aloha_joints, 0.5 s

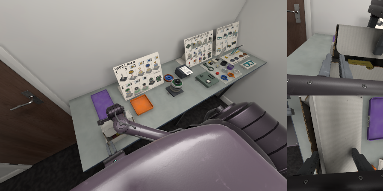R joints 6 6 -45 99 44 -94 -90, 420 -38 981, 15 0 -99, 99 1 15, 73. L joints -19 13 -62 80 70 16 24, 339 68 958, 99 3 -10, 3 -100 2, 16. Torso joints 946. Base. Head -30 54. Camera 115 -36 1647, 51 -30 -81, -50 -87 0
[-0.337, 0.228, -1.089, 1.404, 1.215, 0.283, 0.425, 0.15, 0.104, 0.105, -0.784, 1.721, 0.774, -1.634, -1.564, 0.66, 0.946, 0.000, 0.000, 0.000, -0.526, 0.941]

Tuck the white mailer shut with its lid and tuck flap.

[-0.334, 0.227, -1.089, 1.401, 1.214, 0.281, 0.425, 0.15, 0.042, 0.112, -0.792, 1.721, 0.778, -1.534, -1.557, 0.65, 0.945, 0.000, 0.000, 0.000, -0.525, 0.942]
